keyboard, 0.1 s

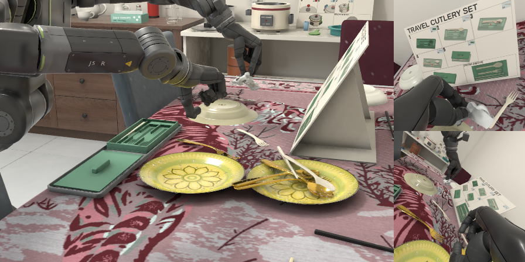R 13 310 1048, 22 94 27, 60 -34 72, 9, tips 18 30 106, 18 64 108, 7 44 74, -10 41 66, -22 39 60. L 133 302 1372, -1 96 -29, -100 -3 -6, 0, tips 16 -39 126, 25 -50 126, 7 -48 126, -10 -43 56, -22 -42 51. Base. Camera 1197, 0 32 95, 100 1 0

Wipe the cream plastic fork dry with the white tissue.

R> x1 L> a2 f10 s13 i2 q4
